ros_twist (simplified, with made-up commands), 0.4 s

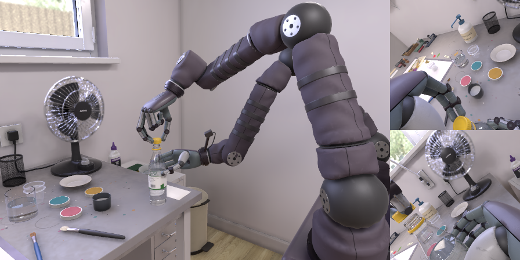R 615 149 116, 21 94 -26, 98 -22 0, 49, tips 15 10 140, 21 73 140, 4 75 140, -12 73 136, -27 72 121. L 616 153 224, 0 0 -100, -56 -83 0, 22, tips 16 -22 139, 24 -59 140, 7 -59 141, -9 -37 58, -23 -35 52. Camera 27 782 452, 56 -80 -23, -82 -57 1

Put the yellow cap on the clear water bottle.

right_twist: {linear: {x: 0.000, y: 0.000, z: 0.000}, angular: {x: 0.00, y: 0.00, z: 0.00}}
right_gripper: {position: 0.035}
right_thumb: {thumb_x: 0.000, thumb_y: 0.000, thumb_z: 0.000}
right_index: {index_x: 0.000, index_y: 0.000, index_z: 0.000}
right_middle: {middle_x: 0.000, middle_y: 0.000, middle_z: 0.000}
right_ring: {ring_x: 0.000, ring_y: 0.000, ring_z: 0.000}
right_little: {little_x: 0.000, little_y: 0.000, little_z: 0.000}
left_twist: {linear: {x: 0.000, y: -0.001, z: -0.027}, angular: {x: 0.00, y: 0.00, z: 0.00}}
left_gripper: {position: 0.008}
left_thumb: {thumb_x: 0.000, thumb_y: 0.000, thumb_z: 0.000}
left_index: {index_x: 0.000, index_y: 0.000, index_z: 0.000}
left_middle: {middle_x: 0.000, middle_y: 0.000, middle_z: 0.000}
left_ring: {ring_x: 0.000, ring_y: 0.000, ring_z: 0.000}
left_little: {little_x: 0.000, little_y: 0.000, little_z: 0.000}
